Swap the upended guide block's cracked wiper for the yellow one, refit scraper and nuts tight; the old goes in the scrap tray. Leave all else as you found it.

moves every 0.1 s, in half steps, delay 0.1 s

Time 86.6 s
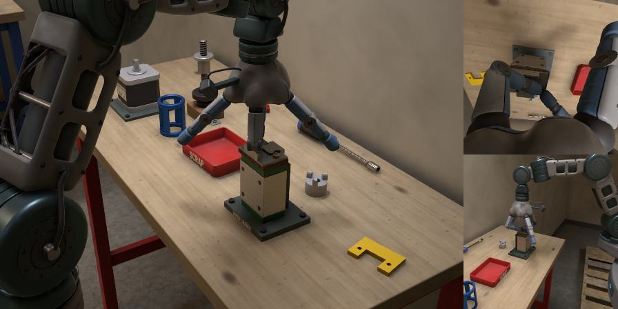C530 R511615456501600500515500599003t500489628i623500639m500511628r377500639e466537401

R500500500499452502500t500506493i495500504m500489490r505500504
R500502500499410502500t500510488i493500506m500484482r507500506
R500500500500388500500t500512487m500483480
R500500500500384500500i493500505m500483481r507500505e504508495
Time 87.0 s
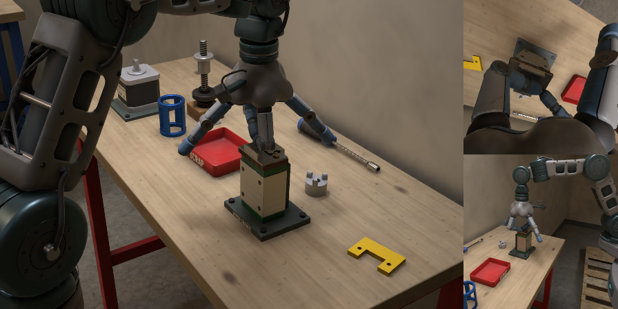C530 R511615456500600500461500592003t500489628i618500643m500511628r382500643e467538401

R500500500500382500500i493500505r507500505
R500500500500382500500i493500505r507500505
R500500500500384500500i493500505r507500505
R500500500500384500500i493500505r507500505
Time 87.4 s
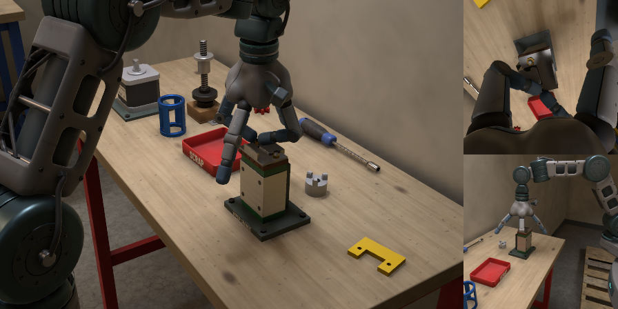C530 R511615456500600500404500529003t500489628i611500648m500511628r389500648e467539400

R500500500500384500500i493500504r507500504
R500500500500394500500t500509491m500486486e501508496
R500500500500442500500t500503497i501500499m500495496r499500499
R500500500500500500500t500499500i505500497m500501500r495500497
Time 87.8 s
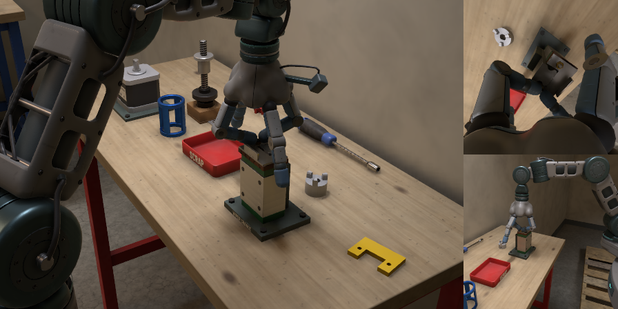C530 R511615456500600500408500461003t500489628i605500652m500511628r395500652e468540400

R500500500500558500500t500497500m500504500
R500500500501600498500t500496500
R500500500501616498500i505500497r495500497
R500500500500618500500i509500493r491500493
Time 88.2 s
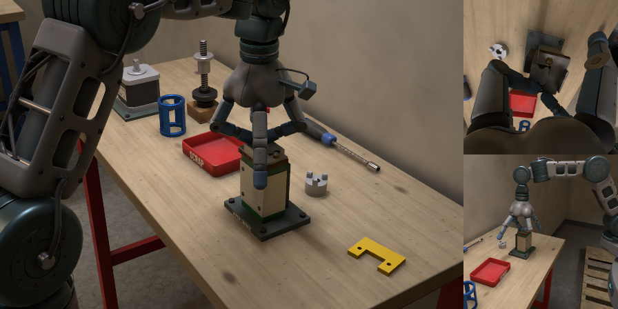C530 R511615456500600500401500511009t500486628i609500649m500514628r391500649e467539400

R500500500500618500500i509500493r491500493
R498500499500618500500i509500493r491500493
R498500499500618500500e500500500
R500500500502616501500t500505500i506500495m500494500r494500495
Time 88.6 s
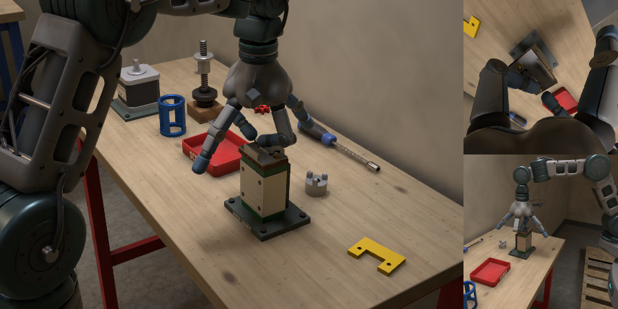C530 R511615456500600500446500584011t500485628i619500642m500515628r381500642e467538401

R502500501502606501500
R500500500500588500500t500505500
R500500500500554500500t500505500m500501499
Rt500504495i498500502m500493493r502500502
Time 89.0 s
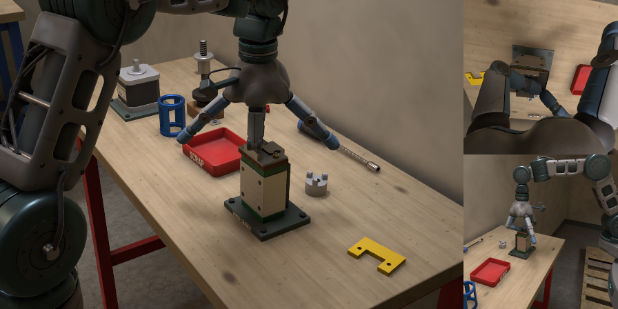C530 R511615456501600500517500598003t500490629i624500638m500511629r376500638e466537401

Rt500508490i494500505m500486486r506500505
Rt500510486i493500506m500481479r507500506
R500500500500490500500t500510489i493500505m500483483r507500505
R501500498500450500500t500509491i493500505m500486486r507500505
